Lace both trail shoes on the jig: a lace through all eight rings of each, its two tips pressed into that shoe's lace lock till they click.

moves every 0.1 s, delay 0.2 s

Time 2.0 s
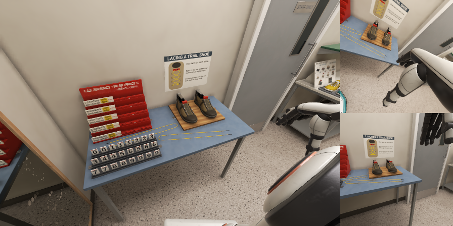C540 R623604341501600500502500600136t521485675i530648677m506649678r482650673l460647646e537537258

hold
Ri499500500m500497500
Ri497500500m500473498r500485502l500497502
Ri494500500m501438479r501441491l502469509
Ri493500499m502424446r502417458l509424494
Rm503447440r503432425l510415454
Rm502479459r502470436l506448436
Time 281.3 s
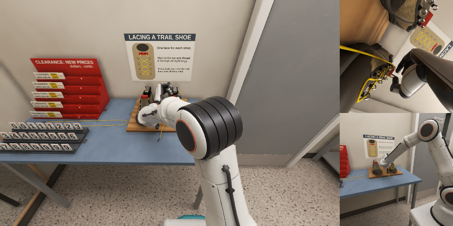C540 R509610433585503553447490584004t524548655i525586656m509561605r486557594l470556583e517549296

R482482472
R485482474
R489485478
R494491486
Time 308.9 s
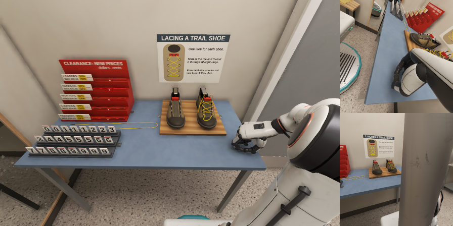C540 R593648355500600500408500538000t524557654i527575656m509562596r486558586l469557578e560542280

hold
R495496500501500500500i500499500m500500501
R483488501503502500500t500498500i499503500m500500503r500500502l501499502
R470481503505504500500t500493500i499508500m500500507r500498504l500500502
R460475504507505500500t500492501i498510500m500500508r500498505l500499502
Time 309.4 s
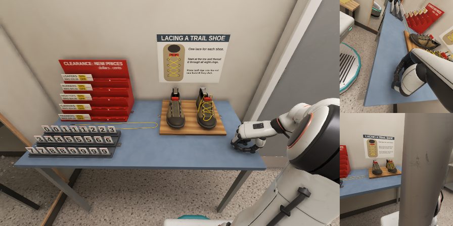C540 R589646355500600502408499539000t524556654i527575657m509562597r486558587l470557578e557541277

R455474505508506501500i499508500m500499505r500499504l500500502
R454477506506507501500m500500502r500500503l500500502
R455485508503508501500r500501502l501500502
R451490510502510502500r500501502l501500502
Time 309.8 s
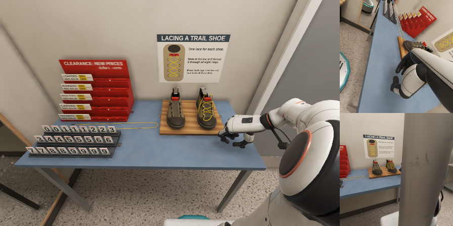C540 R571636359501599511412496547003t524548655i525585656m509561605r486556592l469556582e544537264

R449494511500511502500
R444495512499513502500l500499502
R441496513499514502500
R442497513499514502500
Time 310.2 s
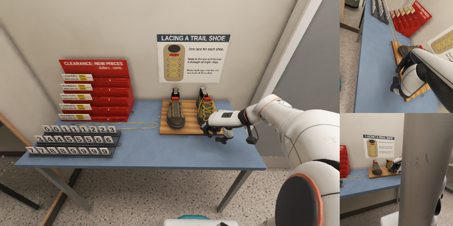C540 R548633364502599510422495562004t524548655i525586656m509562605r486557594l470556584e537537252

R442497513499514502500l501500500
R444497512499513502500
R446497512500512502500
R450497511500511502500
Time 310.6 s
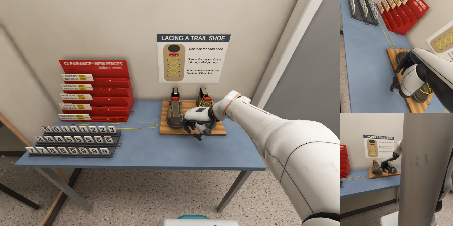C540 R522632370503600505437497578004t524548655i525586656m509562605r486557594l470555584e539538246

R452497511500511502500
R457498512500511502500
R460500513500511502500
R462502516500512502500
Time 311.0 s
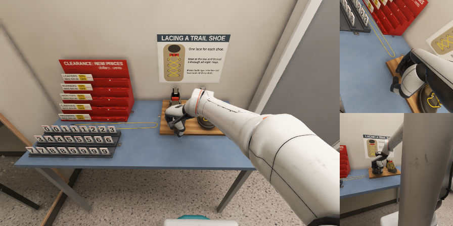C540 R502631375502600503451498587004t524548655i525586656m509562605r486557594l470555584e542537250

R466505518499514501500
R471507521499515501500
R472510525500516501500
R474512526501517500500
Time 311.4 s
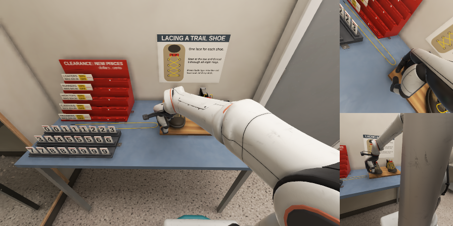C540 R486633382501600500471500596004t524548655i525586656m509562605r486557594l470555584e539537262

R478515526501516500500
R481518526501513500500
R489520520500508500500
R496522515501504500500
